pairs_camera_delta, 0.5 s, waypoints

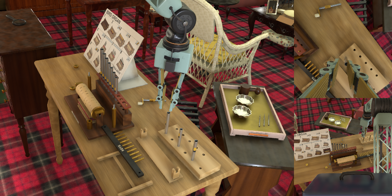R 76 19 1201, -8 82 57, 96 23 -19, 25. Camera 1648, 7 -82 -57

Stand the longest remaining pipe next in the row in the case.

position x=+10 y=+9 z=-2 rotation rx=-0.3 ry=+2.2 rz=+0.2
